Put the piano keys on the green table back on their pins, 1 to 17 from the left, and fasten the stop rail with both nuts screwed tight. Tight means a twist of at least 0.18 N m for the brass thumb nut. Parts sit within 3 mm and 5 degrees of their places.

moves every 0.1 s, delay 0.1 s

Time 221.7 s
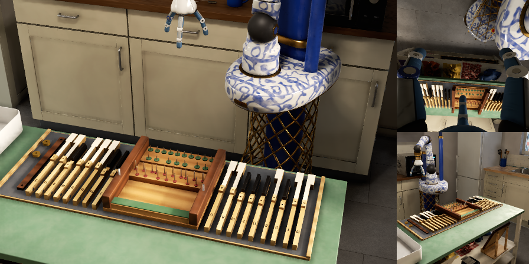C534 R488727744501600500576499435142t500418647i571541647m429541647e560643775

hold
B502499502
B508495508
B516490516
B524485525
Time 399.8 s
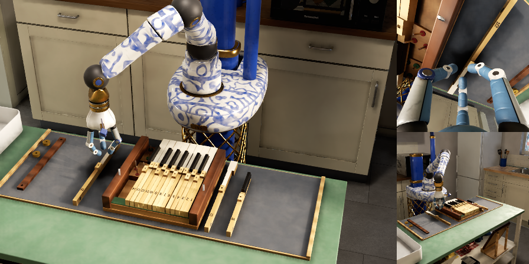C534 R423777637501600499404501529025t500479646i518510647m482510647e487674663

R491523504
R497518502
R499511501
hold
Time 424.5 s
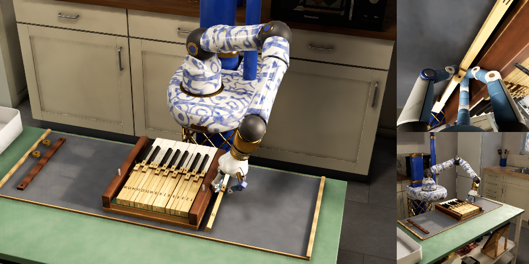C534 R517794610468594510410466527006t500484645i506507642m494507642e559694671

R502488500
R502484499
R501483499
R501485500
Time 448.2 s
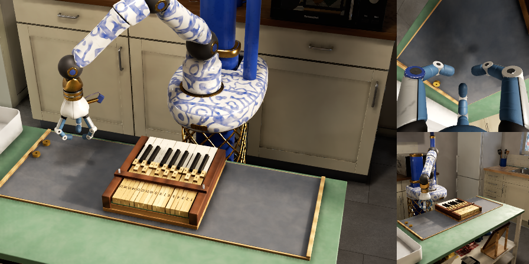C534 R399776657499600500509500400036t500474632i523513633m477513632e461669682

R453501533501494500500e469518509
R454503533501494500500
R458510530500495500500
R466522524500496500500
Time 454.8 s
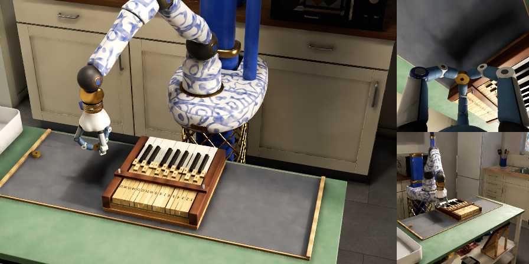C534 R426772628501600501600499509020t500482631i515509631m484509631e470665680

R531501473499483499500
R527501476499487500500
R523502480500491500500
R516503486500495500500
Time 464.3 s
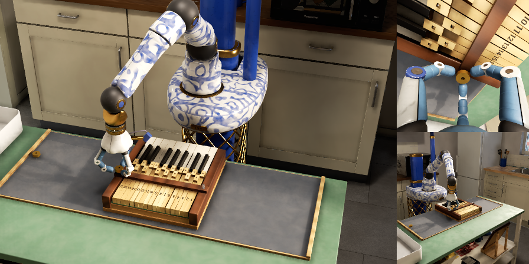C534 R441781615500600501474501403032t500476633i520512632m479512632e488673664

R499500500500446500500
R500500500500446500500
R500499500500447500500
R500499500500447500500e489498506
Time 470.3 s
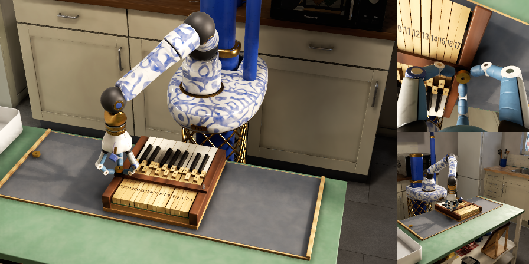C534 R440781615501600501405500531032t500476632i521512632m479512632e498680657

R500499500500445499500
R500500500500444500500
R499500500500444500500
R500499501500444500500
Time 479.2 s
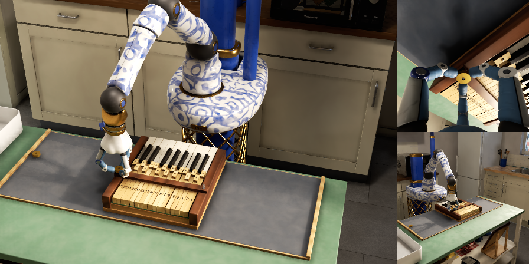C534 R440781615500600501600500508023t500481633i517510633m482510633e474670671

R500500500500522500500t500501498i496498497m504498497
R500500500500544500500t500504496i493496494m507496494
R500500500500555500500t500507496i490495493m510494493
R500499500500557500500m509494494e516502491
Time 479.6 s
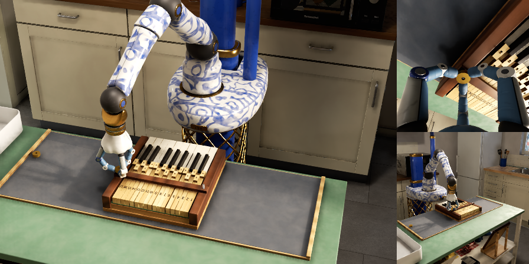C534 R441781615501600501595500468021t500482631i516508632m485509632e477671669

R500499500500557500500m508495495
R500499499500557500500
R500499499500557501500t500505497
R500499499500557501500i490497494
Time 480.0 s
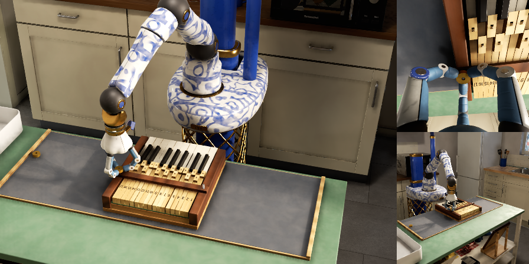C534 R440781615501600501541500409020t500482632i516508632m485509632e483672666

R500499500500557500500
R500499500500557500500e516506491
R500499499500557501500
R500499499500557501500
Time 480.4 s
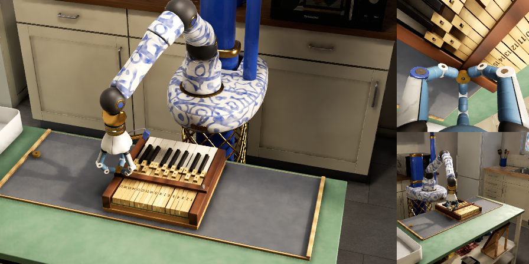C534 R441781615501600501471501404020t500482632i516507632m485509632e488674663

R500499500500557500500
R500499500500557500500
R500499500500557501500i490499495m508494495e516510491
R500499500500557501500
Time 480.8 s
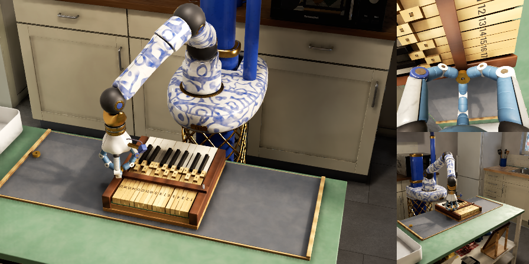C534 R441781615501600501406501466020t500482632i516507632m485509632e495678659

R500499500500557501500
R500499500500557500500
R500499500500557500500
R500499500500557501500e514512491
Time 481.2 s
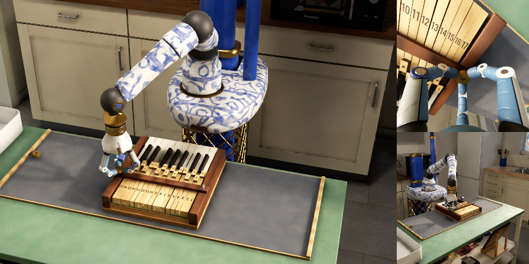C534 R440781615501600501411501546020t500482631i515509632m484509632e500682655

R500499500500557501500
R501499500500557501500
R501499501500556500500
R501499501500557500500e511514493
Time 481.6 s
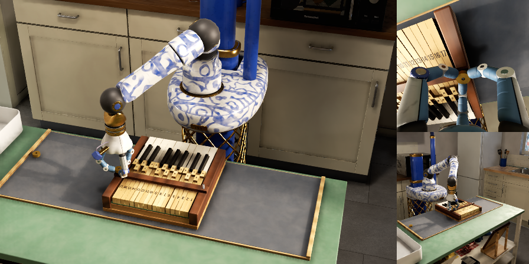C534 R440781615501600501463499593020t500482631i515509632m484509632e504686653

R501500500500557501500
R501500500500557501500
R501499500500557500500
R501500500500553500500
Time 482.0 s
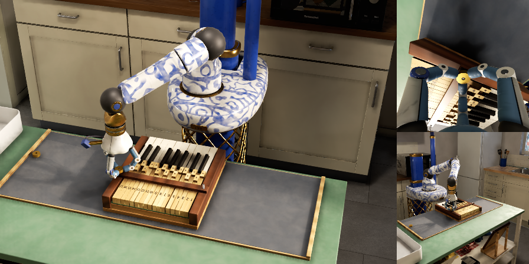C534 R440781615501600500552499585020t500482631i516509632m484509632e508692650

R502499500500534500500e505510496
R502499500501514500500
hold
Ri490496494m508496494
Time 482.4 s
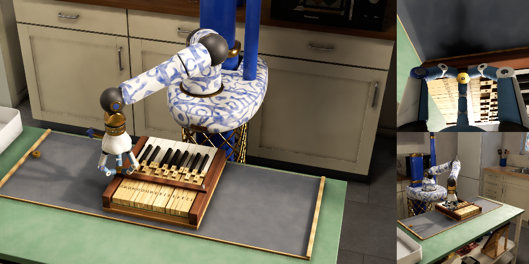C534 R440781615501600501582499557020t500482632i516509632m485508632e510695649

R500500500500500500500
hold
hold
R501499500
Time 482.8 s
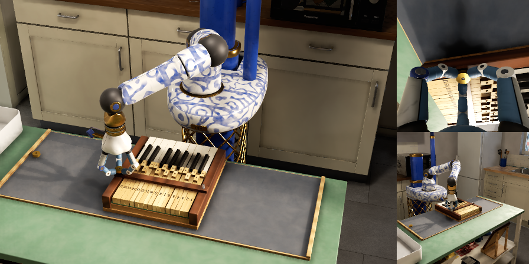C534 R440782615501600501583499556020t500482631i516508632m485509632e510695649

R500500500500500500500
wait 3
Rm508496495
R501499500500498500500t500502499i495498498m504498498
R502499500500496500500t500499500i500500501m501500500
R502499500500496500500i501500500m499500500
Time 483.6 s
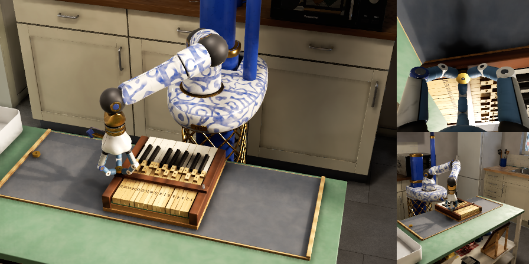C534 R440781615501600501581499558021t500481632i516509633m484509632e510695649

R501499500500494500500t500499500i501501500m499501500
R500500500500476500500t500498499i501502499m498502499
R500500500500456500500t500497499i502502499m497502499
R499499501500446500500i503502499m497502500e494489505
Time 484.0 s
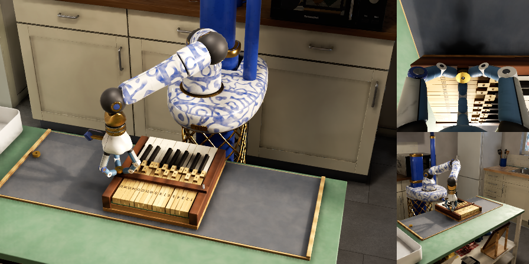C534 R440781615501600501565499576025t500479631i518510633m483510632e509694649

R499499501500444500500i503501499
R499499500500443499500t500499501i502501500
R499499500500443499500m499501500
R499500500500444500500t500499501m499501501e492489505
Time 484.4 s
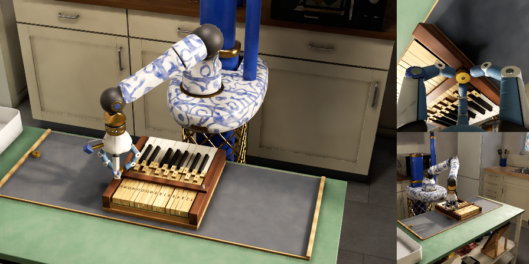C534 R440781615501600501490499599031t500477632i521511632m480511632e506689652

R500500500500444500500
R500499500500444500500
R500499501500444499500
R500499500500444499500e489490507
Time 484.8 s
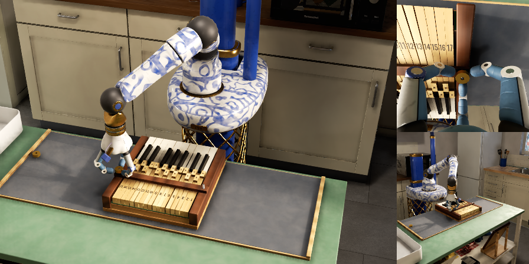C534 R440781615500600501421500561032t500476632i521512632m479512633e502684654

R500500500500444499500
R500500500500444499500
R499499500500444499500
R499499500500444500500
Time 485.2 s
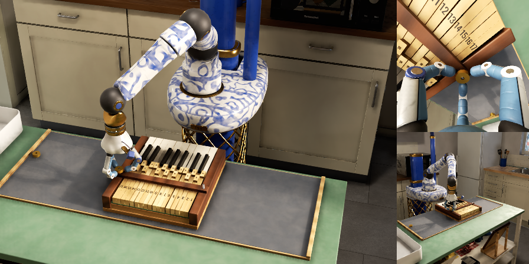C534 R440781615501600501403501475032t500476632i521512632m479512633e495678658

R500500500499443500500e488492508
R500500500500443499500
R500500501500444499500
R499499500500444500500
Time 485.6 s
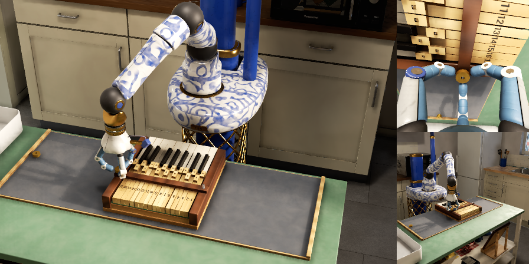C534 R440781615501600501452501412032t500476632i521512632m479512633e490675662

R500499500500444500500
R500500500500444500500
R500500500500444500500e488496506
R500500501500444499500
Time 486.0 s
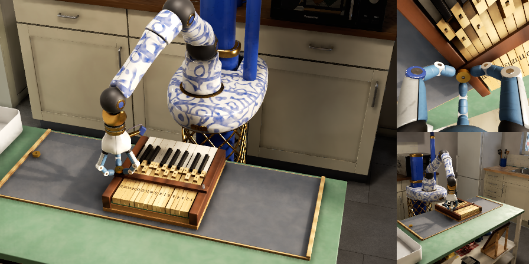C534 R440781615500600500531500405032t500476632i521512632m479512633e484672666

R500500500501444499500
R499500500500444500500
R500499500500444500500
R500499500500444500500
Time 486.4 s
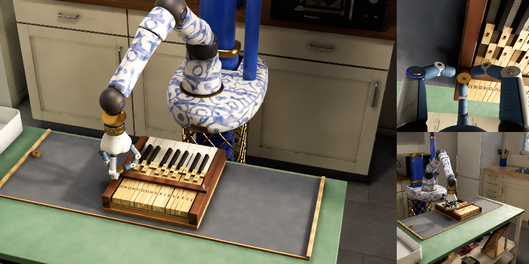C534 R440781615501600501585500448032t500476632i521512632m479512633e479671668

R500500500500447500500t500503501i498499501m503498500
R500500500500465500500t500505501i493496501m504497500
R500500501500485500500t500505500i491495500m504497500
R500500500500496500500t500504500i495498500m505497500
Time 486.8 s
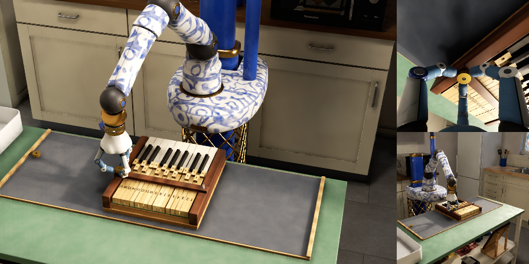C534 R440781615500600501600500507025t500480633i518510633m482510633e474671671

R500500500500502500500t500504500i500500499m500500499
R500500500500522500500m500501499e508501495
R500500500500544500500t500499499i497499498m503499498
R501500500500556500500t500501498i492496497m507496497
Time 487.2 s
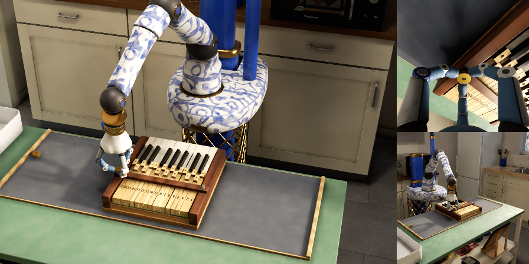C534 R440781615500600501599500488023t500483633i518510633m482510633e475670671

R500500500500558500500t500505496i489494494m510494495
R500500500500558500500t500507495i487494492m511494493
R499500500500558500500t500506496e516504490
R499499499500558501500i488496493m510494494
